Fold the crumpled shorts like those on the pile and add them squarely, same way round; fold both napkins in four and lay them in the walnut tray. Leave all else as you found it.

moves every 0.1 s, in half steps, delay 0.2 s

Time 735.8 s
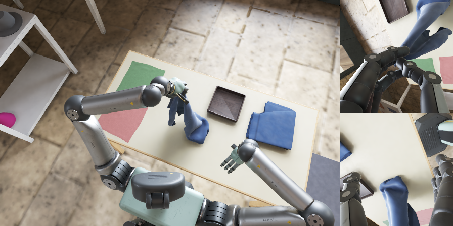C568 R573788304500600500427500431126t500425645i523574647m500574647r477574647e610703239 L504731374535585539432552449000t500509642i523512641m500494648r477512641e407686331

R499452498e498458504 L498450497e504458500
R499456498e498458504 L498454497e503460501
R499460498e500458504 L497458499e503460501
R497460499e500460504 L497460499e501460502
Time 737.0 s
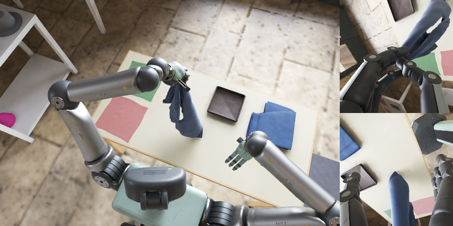C568 R573760304500600500427500431126t500425645i523574647m500574647r477574647e610676239 L504702374535585539432552449000t500509642i523512641m500494648r477512641e407659330

R498458497e499458503 L498456497e503460501
R498458497e499460503 L496456498e503460501
R498458497e500460504 L496456498e503460501
R499460498e500460504 L498458497e502460503
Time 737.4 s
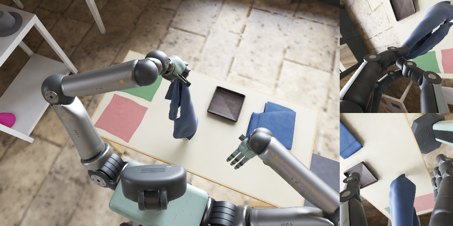C568 R573750304500600500427500431126t500425645i523574647m500574647r477574647e610667239 L504693374535585539432552449000t500509642i523512641m500494648r477512641e407650330

R499468498e501462509 L498466497e500462504
R496478498e501470509 L496478498e500472504
hold
L498496497
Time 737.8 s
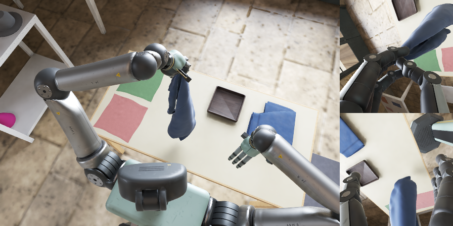C568 R573743304500600500427500431126t500425645i523574647m500574647r477574647e610658239 L504685374535585539432552449000t500509642i523512641m500494648r477512641e407641331

hold
R499496498 L498494497
hold
hold
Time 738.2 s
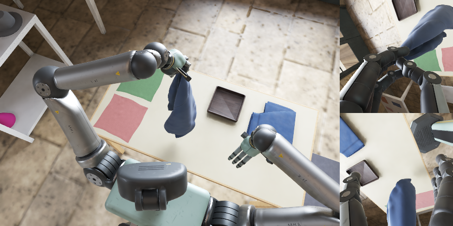C568 R573743304500600500427500431126t500425645i523574647m500574647r477574647e610657239 L504685374535585539432552449000t500509642i523512641m500494648r477512641e407640331

hold
hold
hold
hold
